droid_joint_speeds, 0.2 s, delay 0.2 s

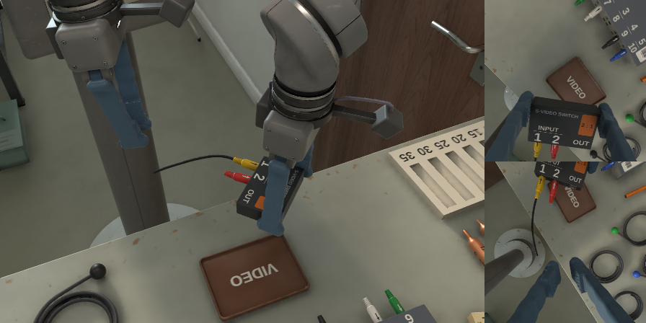R joints 99 25 -70 93 -135 137 136, 528 -72 269, 8 8 -99, 89 -46 4, 14. L joints 97 12 -82 56 -133 128 35, 646 78 182, -4 -2 -100, 59 -81 -1, 89. Camera 967 -157 666, -60 32 -73, 48 88 -1

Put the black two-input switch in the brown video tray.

[0.03, 0.09, -0.03, 0.07, 0.04, 0.04, -0.04, 0.88, -0.03, -0.37, -0.23, -0.55, 0.18, -0.19, -1.24, 0.36]
